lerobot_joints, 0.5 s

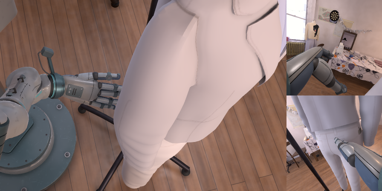R joints 110 1 39 128 -31 76 -1, 357 156 903, 2 82 -57, 100 3 8, 21, tips 55 104 74, 26 140 92, 10 140 107, -17 141 93, -40 120 82. L joints 150 125 86 130 26 100 -128, 377 544 1269, 84 -10 -54, -21 -96 -16, 93, tips 15 10 122, 21 -103 119, 4 -105 123, -13 -106 119, -28 -102 98. Torso joints 832. Camera 610 -244 1878, -12 38 -92, 84 52 11
{"right_j1.pos": 109.7, "right_j2.pos": 0.9, "right_j3.pos": 39.1, "right_j4.pos": 128.2, "right_j5.pos": -30.8, "right_j6.pos": 75.9, "right_j7.pos": -0.6, "right_grip.pos": 23, "right_thumb_x.pos": 55.0, "right_thumb_y.pos": 104.0, "right_thumb_z.pos": 74.0, "right_index_x.pos": 26.4, "right_index_y.pos": 140.2, "right_index_z.pos": 92.4, "right_middle_x.pos": 9.6, "right_middle_y.pos": 140.2, "right_middle_z.pos": 107.2, "right_ring_x.pos": -17.2, "right_ring_y.pos": 141.3, "right_ring_z.pos": 92.6, "right_little_x.pos": -39.6, "right_little_y.pos": 119.9, "right_little_z.pos": 81.5, "left_j1.pos": 149.5, "left_j2.pos": 125.3, "left_j3.pos": 85.8, "left_j4.pos": 129.7, "left_j5.pos": 25.7, "left_j6.pos": 99.7, "left_j7.pos": -127.7, "left_grip.pos": 100, "left_thumb_x.pos": 15.0, "left_thumb_y.pos": 9.8, "left_thumb_z.pos": 122.0, "left_index_x.pos": 21.3, "left_index_y.pos": -103.4, "left_index_z.pos": 119.0, "left_middle_x.pos": 4.0, "left_middle_y.pos": -104.9, "left_middle_z.pos": 122.9, "left_ring_x.pos": -12.6, "left_ring_y.pos": -105.6, "left_ring_z.pos": 119.4, "left_little_x.pos": -28.3, "left_little_y.pos": -101.5, "left_little_z.pos": 98.4, "t1.pos": 832.2}

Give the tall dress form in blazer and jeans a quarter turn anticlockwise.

{"right_j1.pos": 112.0, "right_j2.pos": 12.1, "right_j3.pos": 32.4, "right_j4.pos": 125.2, "right_j5.pos": -41.2, "right_j6.pos": 61.1, "right_j7.pos": 10.2, "right_grip.pos": 31, "right_thumb_x.pos": 55.0, "right_thumb_y.pos": 104.0, "right_thumb_z.pos": 74.0, "right_index_x.pos": 26.4, "right_index_y.pos": 140.3, "right_index_z.pos": 92.2, "right_middle_x.pos": -0.6, "right_middle_y.pos": 156.6, "right_middle_z.pos": 87.0, "right_ring_x.pos": -17.5, "right_ring_y.pos": 141.0, "right_ring_z.pos": 92.5, "right_little_x.pos": -39.3, "right_little_y.pos": 119.9, "right_little_z.pos": 80.7, "left_j1.pos": 149.5, "left_j2.pos": 125.2, "left_j3.pos": 85.7, "left_j4.pos": 129.6, "left_j5.pos": 25.6, "left_j6.pos": 99.7, "left_j7.pos": -127.7, "left_grip.pos": 100, "left_thumb_x.pos": 15.0, "left_thumb_y.pos": 9.8, "left_thumb_z.pos": 122.0, "left_index_x.pos": 21.3, "left_index_y.pos": -103.4, "left_index_z.pos": 119.0, "left_middle_x.pos": 4.0, "left_middle_y.pos": -104.9, "left_middle_z.pos": 122.9, "left_ring_x.pos": -12.6, "left_ring_y.pos": -105.6, "left_ring_z.pos": 119.4, "left_little_x.pos": -28.3, "left_little_y.pos": -101.5, "left_little_z.pos": 98.4, "t1.pos": 832.1}
